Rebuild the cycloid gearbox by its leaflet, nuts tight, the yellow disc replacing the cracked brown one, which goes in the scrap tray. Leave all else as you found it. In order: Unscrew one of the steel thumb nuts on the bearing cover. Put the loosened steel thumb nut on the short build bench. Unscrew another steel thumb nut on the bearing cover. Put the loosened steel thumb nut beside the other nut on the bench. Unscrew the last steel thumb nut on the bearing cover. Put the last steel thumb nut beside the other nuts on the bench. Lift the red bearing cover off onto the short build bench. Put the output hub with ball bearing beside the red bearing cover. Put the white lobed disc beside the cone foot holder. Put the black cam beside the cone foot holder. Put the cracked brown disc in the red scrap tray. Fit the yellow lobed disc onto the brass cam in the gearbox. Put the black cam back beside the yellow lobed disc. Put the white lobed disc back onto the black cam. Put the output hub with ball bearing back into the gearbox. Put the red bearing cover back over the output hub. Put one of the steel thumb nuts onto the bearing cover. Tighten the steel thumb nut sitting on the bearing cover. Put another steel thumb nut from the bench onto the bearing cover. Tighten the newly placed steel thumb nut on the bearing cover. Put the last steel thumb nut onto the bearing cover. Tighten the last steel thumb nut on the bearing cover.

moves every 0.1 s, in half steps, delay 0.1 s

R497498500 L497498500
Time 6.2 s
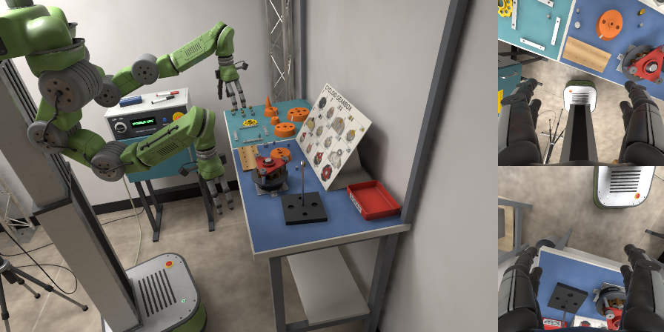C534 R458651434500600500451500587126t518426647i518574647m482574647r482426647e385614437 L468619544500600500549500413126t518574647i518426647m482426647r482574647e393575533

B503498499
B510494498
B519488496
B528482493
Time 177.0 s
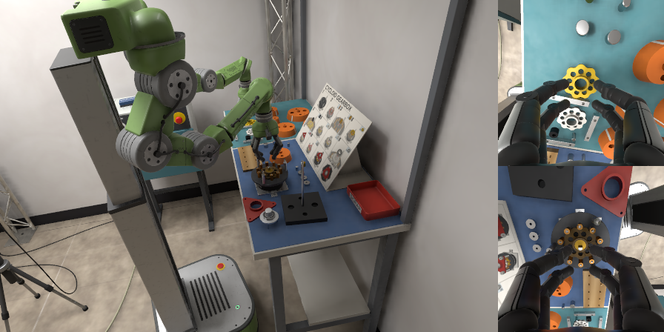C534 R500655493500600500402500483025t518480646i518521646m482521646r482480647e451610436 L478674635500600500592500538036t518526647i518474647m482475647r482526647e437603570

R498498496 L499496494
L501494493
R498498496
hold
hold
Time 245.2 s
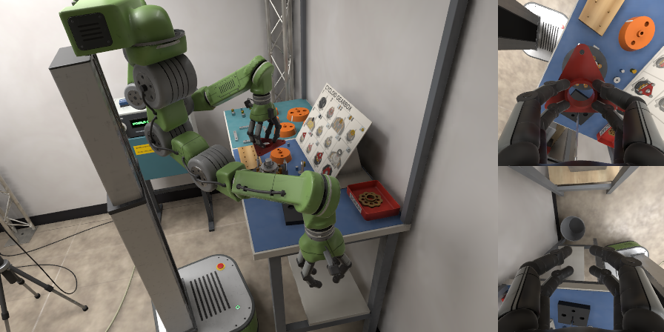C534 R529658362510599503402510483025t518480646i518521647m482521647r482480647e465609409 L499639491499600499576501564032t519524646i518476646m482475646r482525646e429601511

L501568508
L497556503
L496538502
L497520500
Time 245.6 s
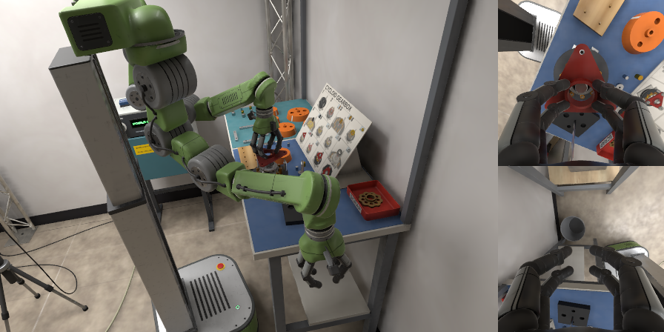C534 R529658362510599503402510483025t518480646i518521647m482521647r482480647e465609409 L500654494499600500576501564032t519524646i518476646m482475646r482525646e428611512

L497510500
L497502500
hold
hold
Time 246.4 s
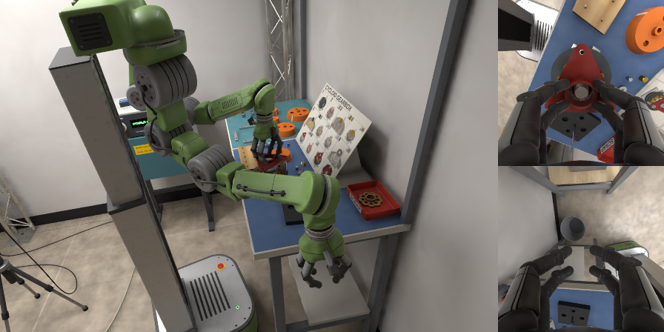C534 R529658362510599503402510483025t518480646i518521647m482521647r482480647e465609409 L500657493500600500576500565032t519524646i518476646m482475646r482525646e428613512

L497506500t499484494i501524491m501525491r501475491
Li501524491m501525491r501475491
Li501524491m501525491r501475491
Li501524491m501525491r501475491
Li501524491m501525491r501475491
L496504502i501524491m501525491r501475491
L496510502i501524491m501525491r501475491
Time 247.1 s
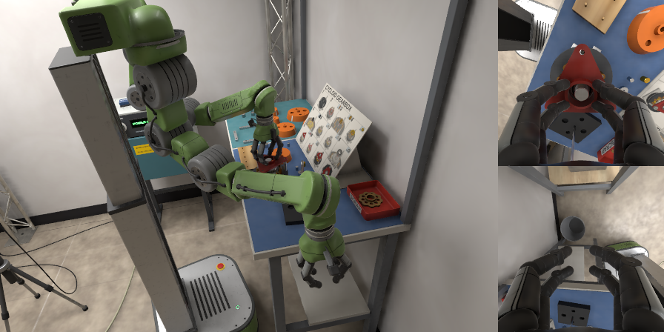C534 R529658362510599503402510483025t518480646i518521647m482521647r482480647e465609409 L500659493500600500576500564032t519524646i518476646m482475646r482525646e428614512

L499514502i501524491m501525491r501475491
L499512502i502523491m502525491r502475491
Li502524491m502524491r502476491
L496508502500500500500i502524491m502525491r502476491
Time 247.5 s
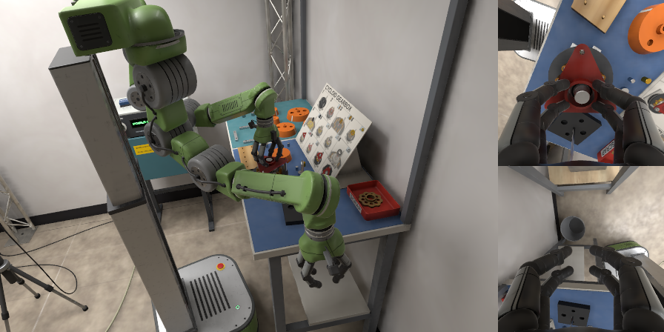C534 R529658362510599503402510483025t518480646i518521647m482521647r482480647e465609409 L500660493500600500576500565032t519524646i518476646m482475646r482525646e427615512

Li502524491m502525491r502476491
Li502524491m502525491r502476492
Li502524491m502525491r502476492
L494506501i502524491m502525491r502476492
L494504501i502524491m502525491r502476492
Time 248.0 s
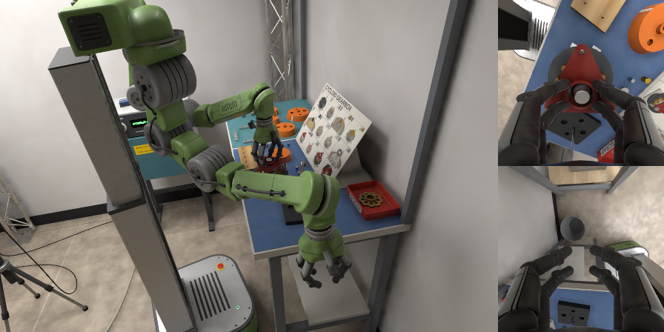C534 R529658362510599503402510483025t518480646i518521647m482521647r482480647e465609409 L500660493501600500576499565032t519524646i518476646m482475646r482525646e427615512

L492502501t499484495i502524491m502525491r502476492
L492502501i502524491m502525491r502476492
L493500499i502524491m502525491r502476492
L494498501i502524491m502525491r502476492
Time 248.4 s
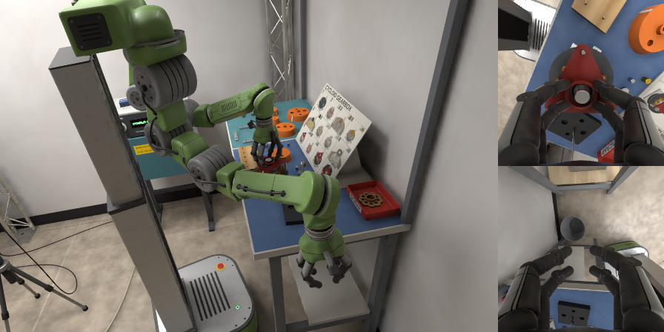C534 R529658362510600503402510483025t518480646i518521647m482521647r482480647e465609409 L500660493501600500576499565032t519524646i518476646m482475646r482525646e427615512

L494494501i502523491m502524491r502476492
L496492502i502523491m502524491r502476491
L497492500i502523491m502524491r502475491
L500494500i502523491m502524491r502475491
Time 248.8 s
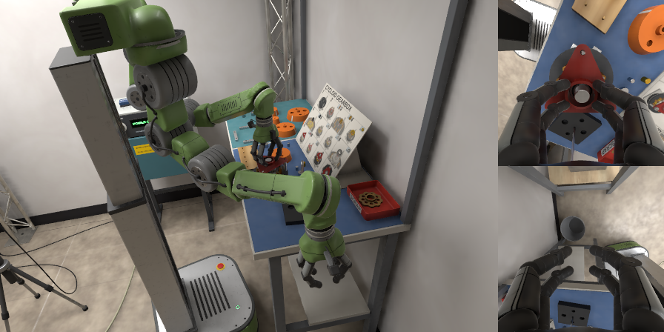C534 R530658362510600503402510483025t518480646i518521647m482521647r482480647e465609409 L500660493500600500576500564032t519524646i518476646m482475646r482526646e427615512

Li502523491m502524491r502475491
Li502523491m502524491r502475491
Li502523491m502524491r502475491
Li502523491m502524491r502475491
Li502523491m502524491r502475491
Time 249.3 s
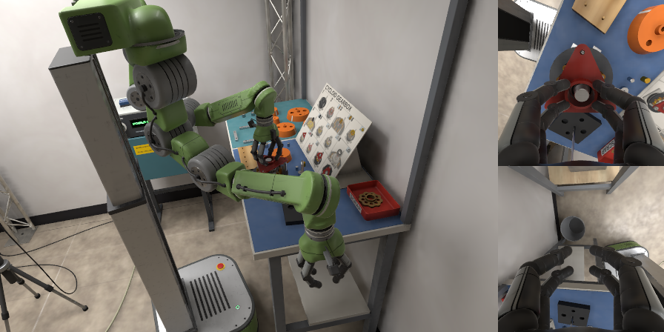C534 R529658362510599503402510483025t518480646i518521647m482521647r482480647e465609409 L500659493500600500576500565032t519524646i518476646m482475646r482525646e427614512

Li502523491m502524491r502475491
Li502523491m502524491r502475491
L500498503i502523491m502524491r502475491
Li502523491m502524491r502475491
L500498503i502523491m502524491r502475491
L500500503i502523491m502525491r502476491
L500502503i502523491m502525491r502476491
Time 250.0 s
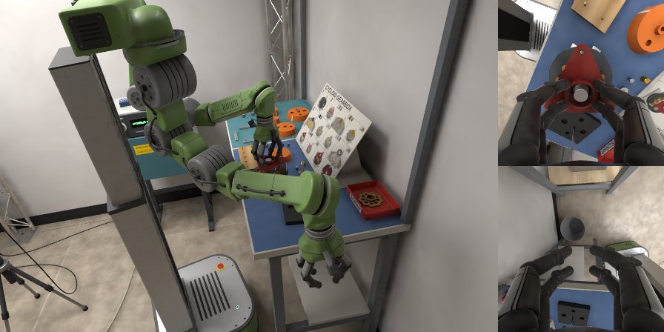C534 R529658362510599503402510483025t518480646i518521647m482521647r482480647e465609409 L501659493500600500576500564032t519524646i518476646m482475646r482525646e428614512

L502502501i502523491m502525491r502476491
L502502501i502523491m502525491r502476491
L499502502t499484494i502524491m502525491r502476491
L499504502i502524492m502525491r502476492
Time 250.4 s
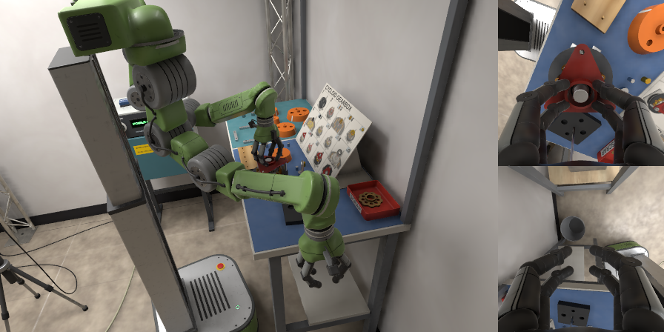C534 R529658362510599503402510483025t518480646i518521647m482521647r482480647e465609409 L501660494500600500576500564032t519524646i518476646m482475646r482525646e428615512

L499504502i502523492m502525491r502476492
L499502502i502524491m502525491r502476491
Li502524491m502525491r502476491
L499500502i502524491m502525491r502476491
Li502524491m502525491r502476491
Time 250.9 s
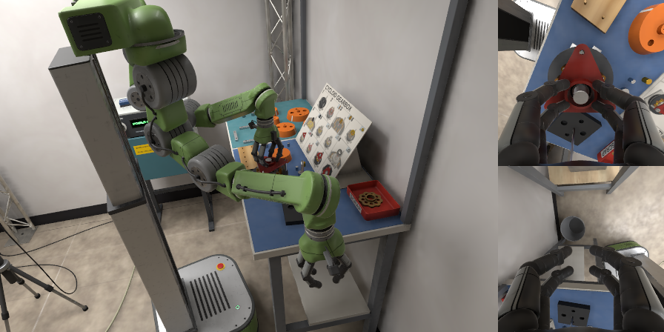C534 R529658362510599503402510483025t518480646i518521647m482521647r482480647e465609409 L501661494500600500576500565032t519524646i518476646m482475646r482525646e428615512

Li502524491m502525491r502476491
Li502524491m502525491r502476491
Li502524491m502525491r502476491
L497500500i502524491m502525491r502476491
L496502499i502524491m502525491r502476491
L496504499i502523492m502525491r502476492
Li502523492m502524491r502476492
L496500502i502523491m502524491r502476491
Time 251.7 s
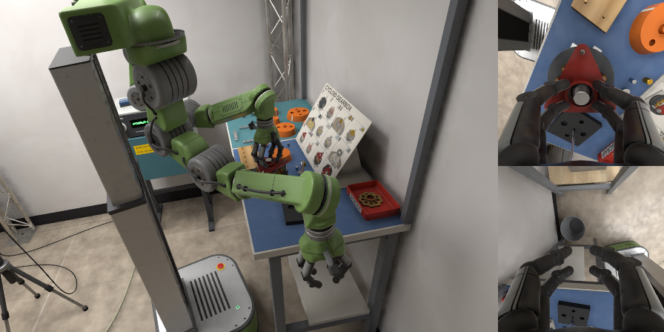C534 R529658362510600503402510483025t518480646i518521647m482521647r482480647e465609409 L500662493500600500576500564032t519524646i518476646m482475646r482525646e427616512

Li502523491m502525491r502476491
Li502523491m502525491r502476491
Li502523492m502525491r502476492
Li502523492m502524491r502476492
L497500500t499490497i501514496m501515496r501485496
Lt500498500i500503500m500503500r500497500
Lt500501500i500499500m500499500r500501500
Lt500501500i500499500m500499500r500501500
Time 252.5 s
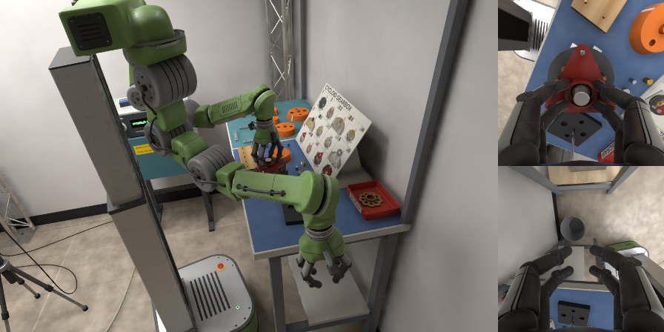C534 R529658362510599503402510483025t518480646i518521647m482521647r482480647e465609409 L500662493500600500576500565037t519527647i518473646m482473647r482528647e427616512

Lt500502500i500498500m500499500r500501500
Lt500502500i500498500m500498500r500502500
Lt500506500i500494500m500494500r500506500
Lt500507500i500493500m500493500r500507500
Lt500504500i500495500m500493500r500507500
Li500498500m500494500r500505500
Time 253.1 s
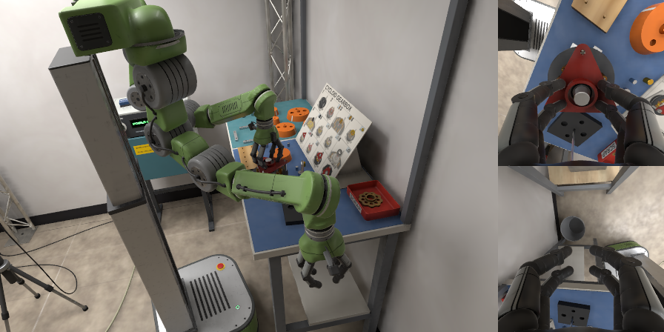C534 R529658362510599503402510483025t518480646i518521647m482521647r482480647e465609409 L500662493500600500576500565050t519533647i518467646m482467646r482533646e427616512

Lr500504500
hold
hold
L499484502r500501500
L499468502m500500501
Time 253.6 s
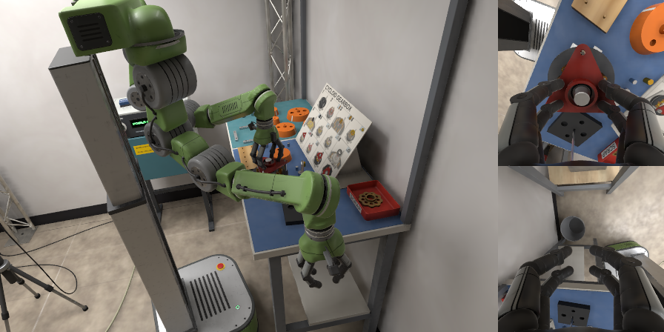C534 R529658362510599503402510483025t518480646i518521647m482521647r482480647e465609409 L500662493500600500576500565050t519533647i518467646m482464646r482536646e427615512

L500458500500502500500m500503500r500498500
L507456498500506500500r500497500
L527466491500512500500m500503500
L551480487500520500500
